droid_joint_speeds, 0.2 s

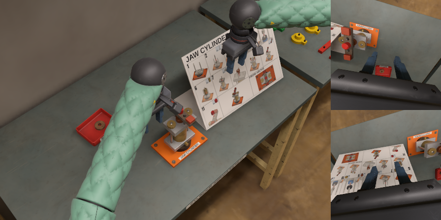R joints -33 124 57 110 -57 96 -123, 641 -334 1132, 0 0 -100, 18 98 0, 44. L joints 116 28 -85 96 -66 103 -118, 709 15 1137, 1 0 -100, 17 99 0, 44. Torso joints 456. Base. Camera 257 503 2060, 39 -47 -79, -79 -61 -2

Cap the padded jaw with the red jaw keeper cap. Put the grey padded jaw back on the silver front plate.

[0.00, 0.00, 0.00, 0.00, 0.00, 0.01, -0.01, 0.60, 0.23, 0.24, -0.28, 0.08, 0.14, -0.10, -0.22, 0.60, -0.004, 0.000, 0.000, 0.00]
